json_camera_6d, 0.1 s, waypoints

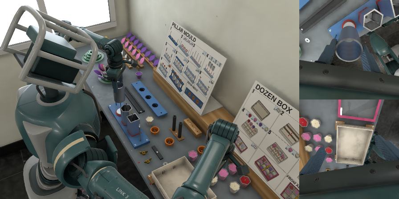R 204 244 869, 2 75 66, -66 50 -55, 110. L -147 -61 1287, 2 75 66, -28 64 -71, 53. Base. Camera 992, -1 -75 -66
{"right": {"position": [0.204, 0.244, 0.869], "rotation": [0.749, 0.429, -0.505, -0.663, 0.503, -0.555], "gripper": 0.110}, "left": {"position": [-0.147, -0.061, 1.287], "rotation": [0.959, 0.176, -0.221, -0.282, 0.641, -0.714], "gripper": 0.053}, "base": [0.000, 0.000, 0.000]}

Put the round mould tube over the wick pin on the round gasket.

{"right": {"position": [0.204, 0.243, 0.869], "rotation": [0.749, 0.429, -0.505, -0.663, 0.503, -0.555], "gripper": 0.110}, "left": {"position": [-0.146, -0.027, 1.317], "rotation": [0.959, 0.174, -0.222, -0.282, 0.641, -0.714], "gripper": 0.043}, "base": [0.000, 0.001, 0.000]}
